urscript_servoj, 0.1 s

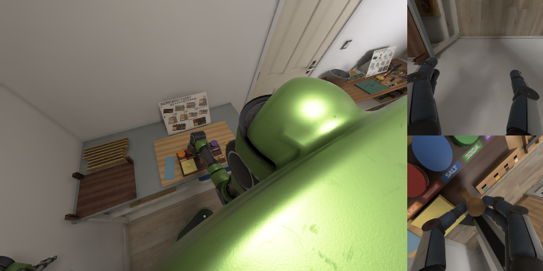R joints 19 -3 95 16 -80 127, 410 -343 136, -30 -18 -94, -79 -51 35, 26, tips 0 -23 145, 12 21 146, -12 21 147. L joints 35 10 96 -39 -111 -75, 408 530 242, 11 8 -99, -86 50 -6, 126, tips 0 75 145, 12 -74 147, -12 -74 147. Torso joints 835. Base. Head -45 55. Camera 86 -50 1030, 40 -40 -82, -70 -71 0
servoj([0.3367, -0.0601, 1.6539, 0.2795, -1.3906, 2.2143]) # right
rq_move(202) # right
set_thumb([0.000, -0.023, 0.145]) # right
set_index([0.012, 0.021, 0.146]) # right
set_middle([-0.012, 0.021, 0.147]) # right
servoj([0.6161, 0.1725, 1.6683, -0.6771, -1.9453, -1.3143]) # left
rq_move(0) # left
set_thumb([0.000, 0.075, 0.145]) # left
set_index([0.012, -0.074, 0.147]) # left
set_middle([-0.012, -0.074, 0.147]) # left
set_torso([0.835])
set_base([0.000, 0.000, 0.0000])
set_head([-0.7800, 0.9639])

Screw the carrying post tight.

servoj([0.3527, -0.0533, 1.6451, 0.1208, -1.2633, 2.7814]) # right
rq_move(232) # right
set_thumb([0.000, -0.010, 0.141]) # right
set_index([0.012, 0.013, 0.144]) # right
set_middle([-0.012, 0.012, 0.144]) # right
servoj([0.6171, 0.1713, 1.6700, -0.6769, -1.9450, -1.3151]) # left
set_base([0.000, 0.000, -0.0001])
